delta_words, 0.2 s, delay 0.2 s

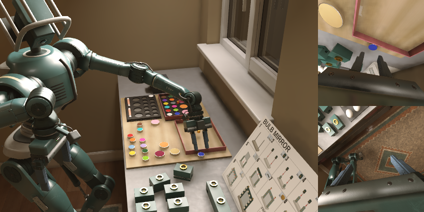R -294 559 681, 0 100 0, -21 0 -98, 110. L 155 815 1130, 15 87 -47, 95 0 31, 39. Base. Camera 878, -2 48 88, 100 3 0

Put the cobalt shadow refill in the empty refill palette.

L down 21 away 4 B500500500
